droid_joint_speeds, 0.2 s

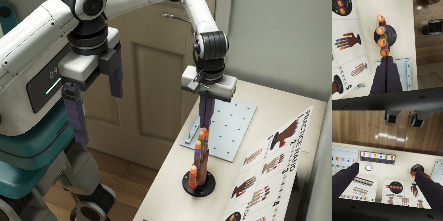R joints 143 30 -97 87 -44 111 -117, 360 -139 477, 0 0 -100, 0 100 0, 128. L joints 110 32 -102 90 -73 89 -33, 491 147 228, 0 0 -100, -100 -1 0, 1. Torso joints 371. Base. Camera 729 -650 1094, -29 65 -70, 92 40 -1

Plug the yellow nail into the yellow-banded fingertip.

[0.00, 0.00, 0.00, 0.00, 0.00, 0.00, 0.00, 0.00, -0.04, 0.01, -0.01, 0.02, -0.03, -0.04, 0.01, 1.00, 0.000, 0.000, 0.000, 0.00]
